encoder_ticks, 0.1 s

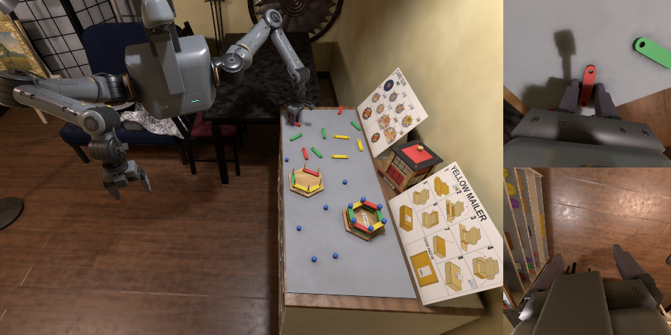R joints 132 38 -122 110 -75 29 156, 463 -223 278, 0 0 -100, 0 -100 0, 94. L joints 68 138 -115 121 -48 -5 -80, 9 583 22, -1 0 -100, 54 -84 -1, 31. Torso joints 524. Base. Camera 1121 44 1011, -65 16 -75, 28 96 -4
3551,2478,655,3297,1195,2375,3828,94,2822,3615,741,3427,1505,1990,1143,31,524,0,0,2048

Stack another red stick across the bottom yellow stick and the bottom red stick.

3551,2478,655,3297,1195,2375,3828,94,2822,3615,741,3427,1504,1990,1143,0,524,0,0,2048
